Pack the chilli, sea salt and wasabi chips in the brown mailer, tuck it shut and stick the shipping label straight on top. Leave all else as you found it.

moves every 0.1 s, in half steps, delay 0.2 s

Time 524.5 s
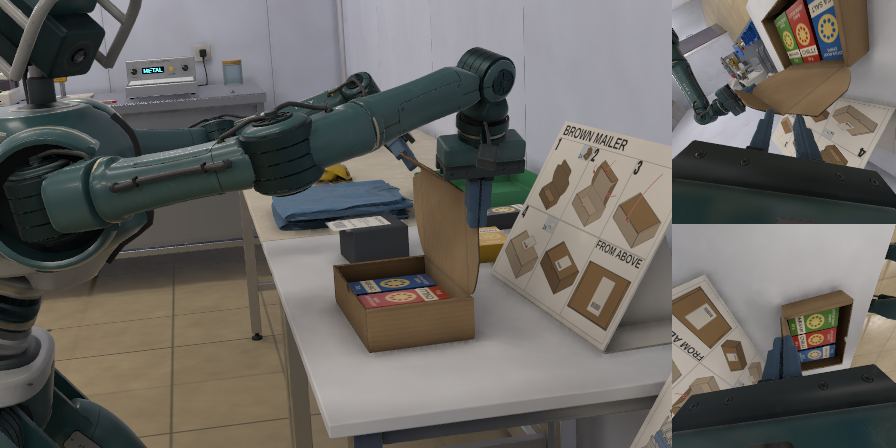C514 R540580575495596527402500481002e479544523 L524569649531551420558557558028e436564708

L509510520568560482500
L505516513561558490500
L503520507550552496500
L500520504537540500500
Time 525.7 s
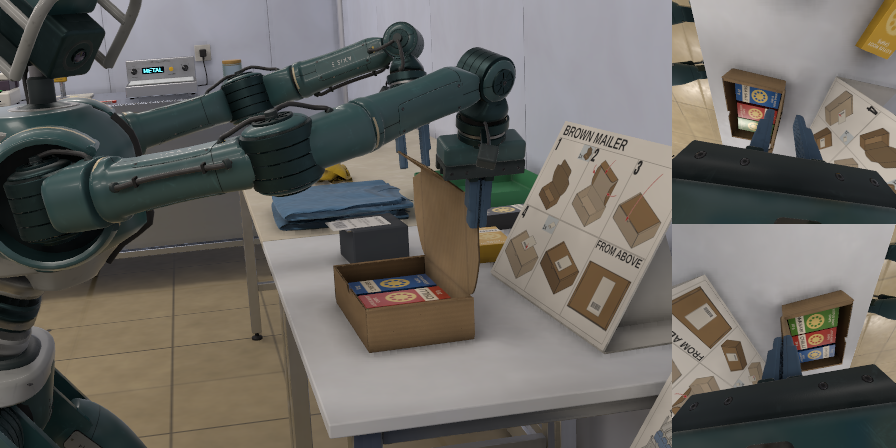C514 R540580575495596527402500481002e479544523 L526573656504596473598501518028e453543683

hold
hold
L499502498
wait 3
L496516491500500496497
L492532482501500493500
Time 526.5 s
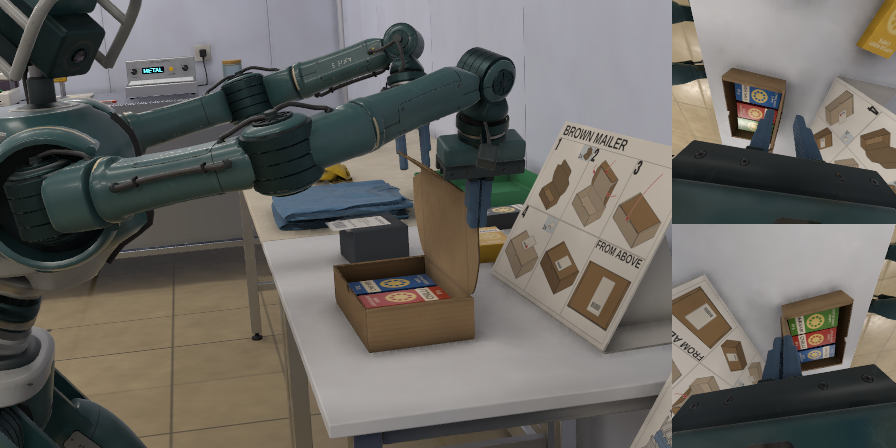C514 R540580575495596527402500481002e479544523 L526574655504596472598501518028e453543683

L493532483502500495492
L498522490501500497475
L500512496
hold
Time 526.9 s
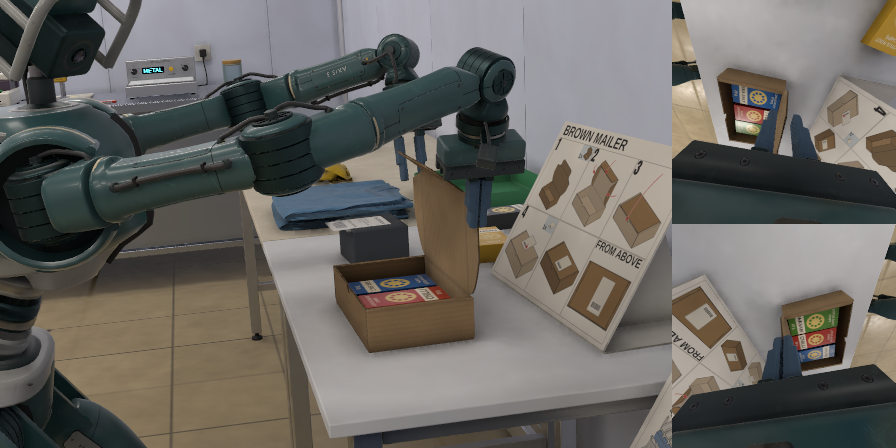C514 R540580575495596527402500481002e479544523 L525579652507596474598498519012e451547688

hold
R500502500500502500500 L499500498498498501500
R497500499502510499500 L495500498498486501500
R492500497501522497500 L490500496498472501500
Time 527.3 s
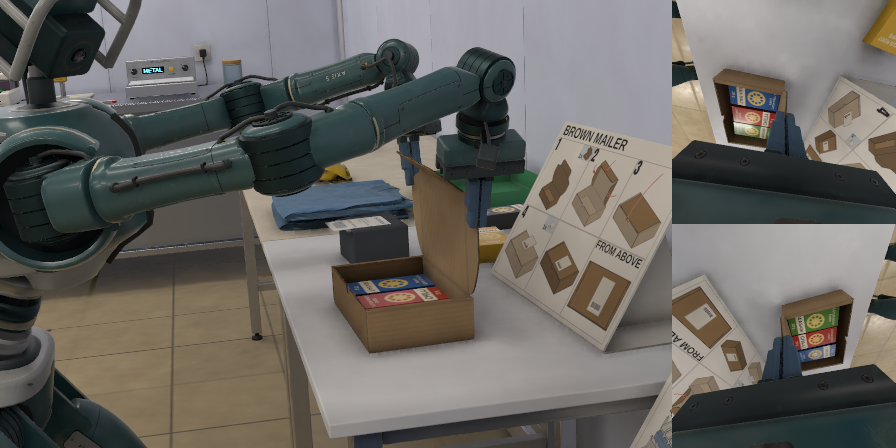C514 R540580575495596527402500481002e479544523 L525580652508596474598497519002e451547688

R484500498501540497500 L484502494497458499500
R480500500502554499500 L481502491499446498500e477494538
R477500503502560499500 L477502488498440501500e477492533
R478500505503562501500 L479502485498438501500
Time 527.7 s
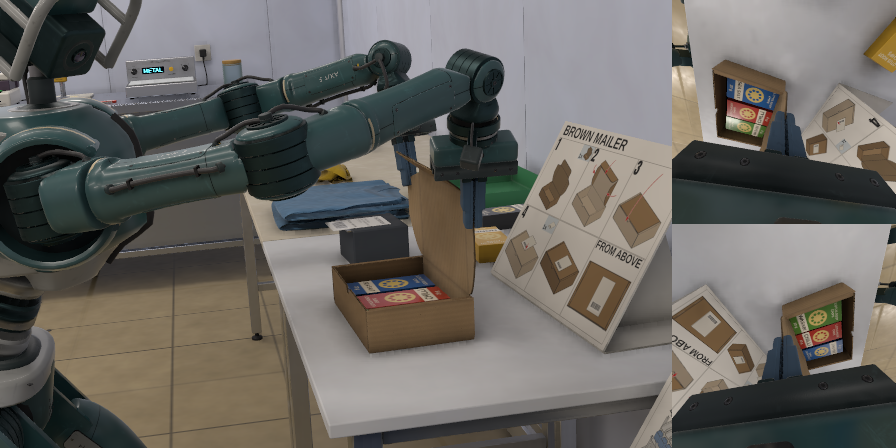C514 R538580575501596528400502498002e477544517 L523580651513596475593497537002e449548692

R478500509501562502500 L482502484498438501500
R479498511501560502500 L484502483498440501500
R480498515501560502500 L487502479498440501500
R481500517501562502500 L489502479498440501500
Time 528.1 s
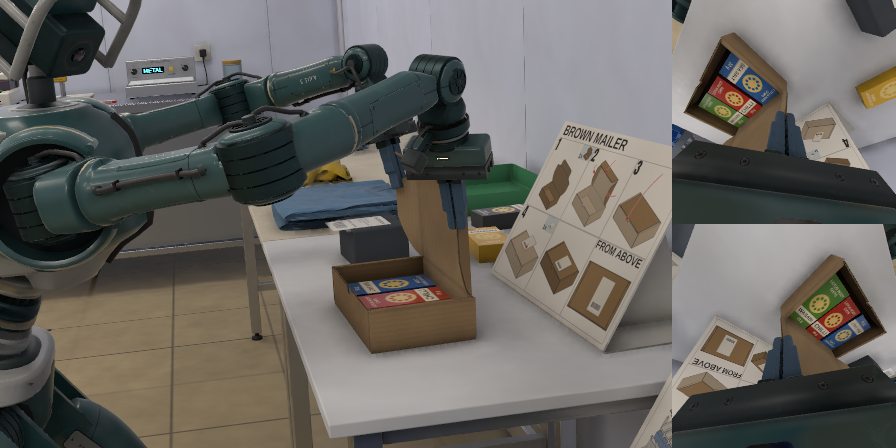C514 R533581576514596525409502541002e474543509 L519580648523596483567497574002e445546698

R482500519503562501500 L491502478498440501500
R482502519502560499500 L490502476497440499500
R480504519506556493500 L487506475499442492500
R475508517507552486500 L483510475499446483500
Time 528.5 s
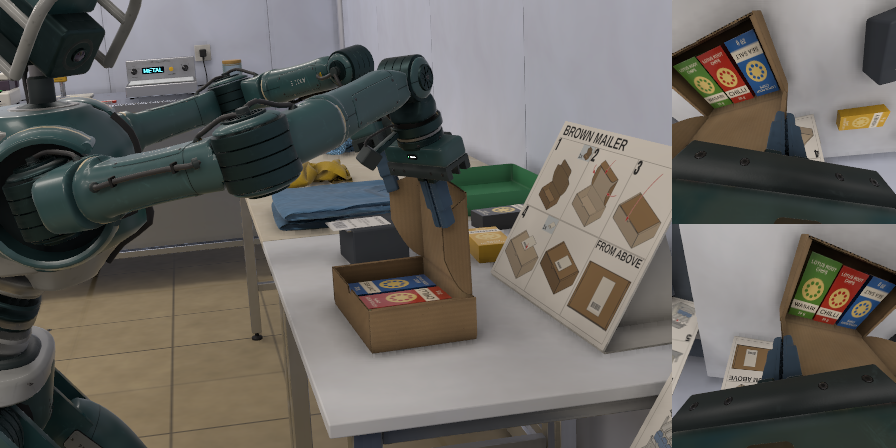C514 R529581579525595517441502581002e473540508 L516580643530595495523498597002e446543696

R466514512511546476500 L475516476499454472500
R460520508515540468500 L467524477500462463500
R457530501515528459500 L460532482500472454500
R457540496515516453500 L458540487502484449500
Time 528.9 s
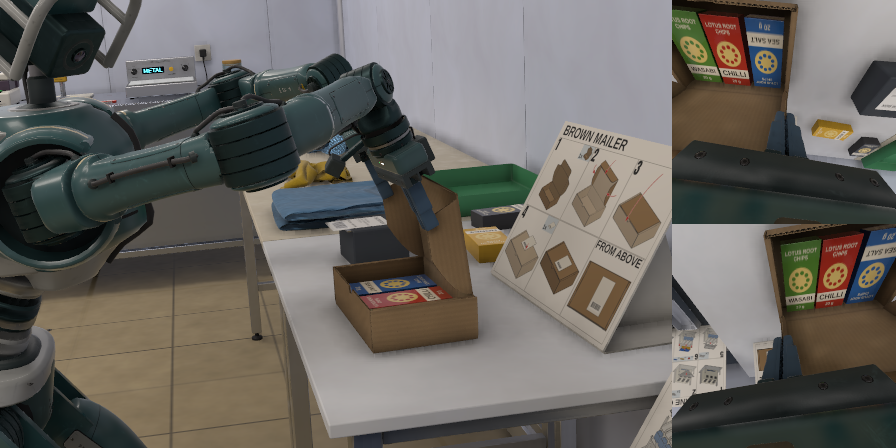C514 R524583582541591511471502596002e472539506 L513582639542591506489498599002e446542696

R458548494513506449500e489534470 L459548491505494446500
R462550492511502450500e496544480 L463550494508498447500
R472544495508502458500e504546494 L470546495506498456500
R481536497508502466500e507540501 L479536496503500466514
